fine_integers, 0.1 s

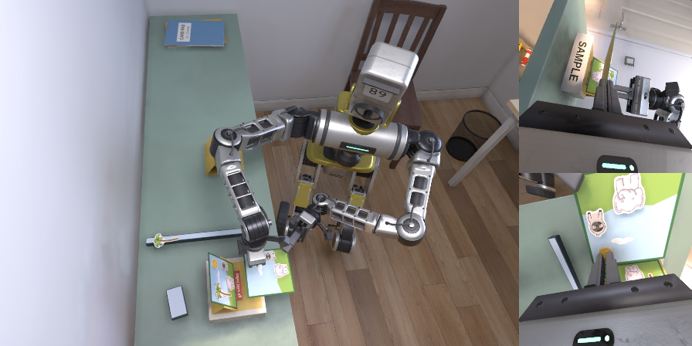R 519 -264 122, 1 1 -100, 91 41 1, 5. L 459 -167 101, 90 -43 0, 0 -1 100, 0. Base. Camera 892 -221 1142, -55 -7 -83, -21 98 6
51867,-26399,12183,16997,26353,174,515,45881,-16712,10059,13923,8740,8778,19,0,0,0

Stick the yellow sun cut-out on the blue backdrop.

51669,-26293,13884,16982,26348,185,4516,45858,-16704,9983,13891,8741,8777,0,-2,-2,-1
